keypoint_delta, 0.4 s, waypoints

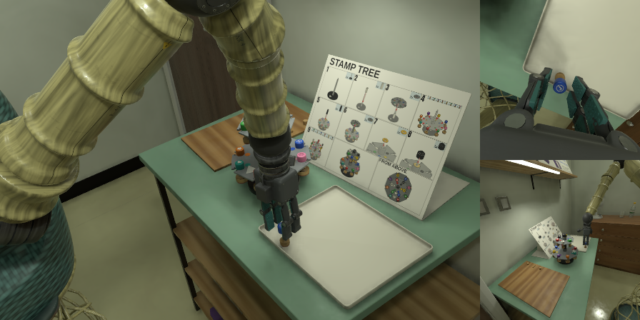R -14 712 827, 0 100 0, 69 0 -72, 40. Base. Camera 779, -8 54 84, 99 15 0

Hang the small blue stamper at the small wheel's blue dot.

R500499500528501471472501529 B500500500
